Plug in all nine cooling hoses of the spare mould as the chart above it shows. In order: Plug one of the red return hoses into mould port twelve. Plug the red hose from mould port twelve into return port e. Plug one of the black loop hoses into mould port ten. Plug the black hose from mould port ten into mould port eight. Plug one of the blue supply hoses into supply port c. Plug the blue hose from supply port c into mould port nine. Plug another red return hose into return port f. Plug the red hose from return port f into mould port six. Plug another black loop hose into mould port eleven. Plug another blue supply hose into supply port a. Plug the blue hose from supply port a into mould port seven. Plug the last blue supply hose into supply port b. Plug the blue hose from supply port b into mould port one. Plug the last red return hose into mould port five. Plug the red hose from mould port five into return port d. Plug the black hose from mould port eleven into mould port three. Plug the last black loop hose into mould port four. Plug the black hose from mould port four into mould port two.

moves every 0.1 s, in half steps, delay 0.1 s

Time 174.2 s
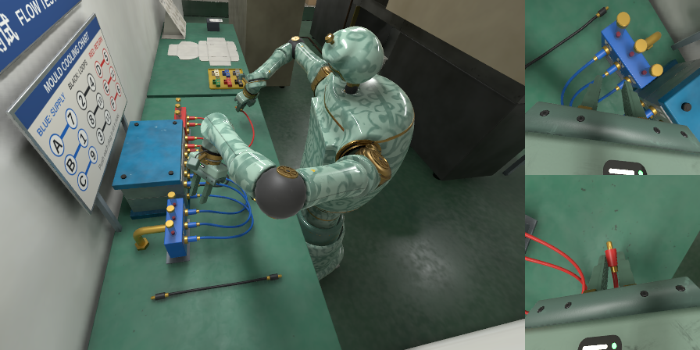C548 R487672512464588530564500577017e550607550 L466650354472588463420500561034e517586314

R444478429500460500500e446474474
R439488432498460501500e445478468
R432496436498460501500
R429502438498460501500
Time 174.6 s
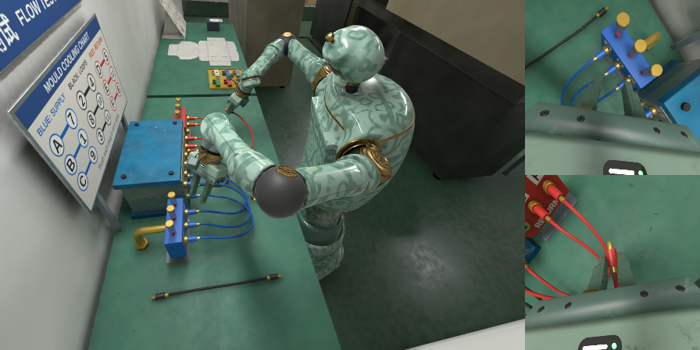C548 R475668497457588519539499592017e538602544 L466650354472588463420500561034e517586314

R425506440498462501500
R425512440498462501500
R425516440498460501500
R429522443498460501500
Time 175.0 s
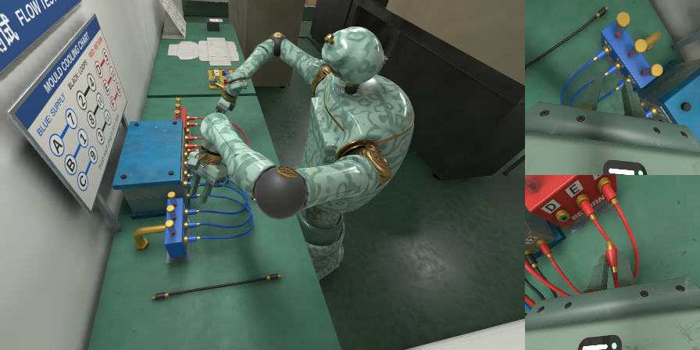C548 R460669484454588506512500599017e527601536 L466650354472588463420500561034e517586314

R441534450498464501500
R453540459499468503500e467514466
R461532472499480503500
R467516485498490501500
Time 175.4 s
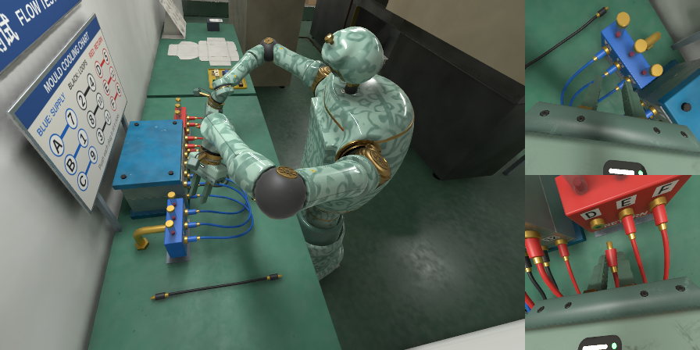C548 R447676473454588494486500599017e518605528 L466650354472588463421500561034e517586314

R481506495
R493500500
hold
hold
